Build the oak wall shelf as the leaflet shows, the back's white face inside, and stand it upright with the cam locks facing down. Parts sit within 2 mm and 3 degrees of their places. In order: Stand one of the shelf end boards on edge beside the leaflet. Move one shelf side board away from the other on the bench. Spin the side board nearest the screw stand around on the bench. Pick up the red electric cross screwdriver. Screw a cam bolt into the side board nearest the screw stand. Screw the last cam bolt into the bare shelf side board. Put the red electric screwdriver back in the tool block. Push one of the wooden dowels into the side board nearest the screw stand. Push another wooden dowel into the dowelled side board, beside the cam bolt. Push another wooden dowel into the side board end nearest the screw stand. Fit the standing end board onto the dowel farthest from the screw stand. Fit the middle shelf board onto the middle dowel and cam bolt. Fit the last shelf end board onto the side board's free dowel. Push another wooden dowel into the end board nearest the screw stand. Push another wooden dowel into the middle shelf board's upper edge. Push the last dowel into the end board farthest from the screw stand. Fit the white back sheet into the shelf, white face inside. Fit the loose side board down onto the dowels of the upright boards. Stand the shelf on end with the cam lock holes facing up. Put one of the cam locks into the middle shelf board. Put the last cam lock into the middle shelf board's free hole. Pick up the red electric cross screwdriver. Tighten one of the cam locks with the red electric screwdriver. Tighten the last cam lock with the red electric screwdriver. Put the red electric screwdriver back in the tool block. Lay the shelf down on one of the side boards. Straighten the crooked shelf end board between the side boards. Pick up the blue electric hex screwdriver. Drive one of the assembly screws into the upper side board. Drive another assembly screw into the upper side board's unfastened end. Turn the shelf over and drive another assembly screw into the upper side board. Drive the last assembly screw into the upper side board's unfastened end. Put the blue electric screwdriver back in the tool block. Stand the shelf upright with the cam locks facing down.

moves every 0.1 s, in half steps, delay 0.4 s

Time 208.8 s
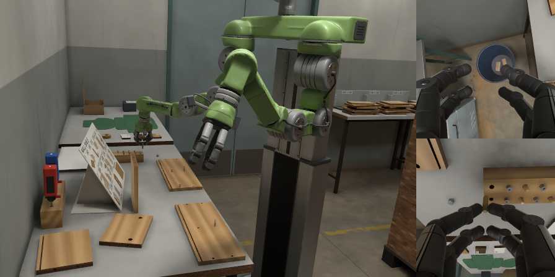C516 R419641733488591540404500472006t518489646i518510645m482508645r482490645e487574663 L501567456466587464487534593039t518528647i518472647m482473647r482528647e565557524

R548524504500500500500t500502499
R548534504502500502500m500499500r500501500
R544534505i500497499
R540530504502500502500
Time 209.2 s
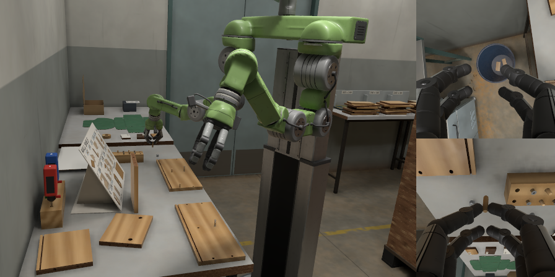C516 R433639733489592538404500472005t518489646i518511646m482508645r482491645e497578659 L501567456466587464487534593039t518528647i518472647m482473647r482528647e565557524

R542536505504500501500
R544542505504500501500
R531528504
hold
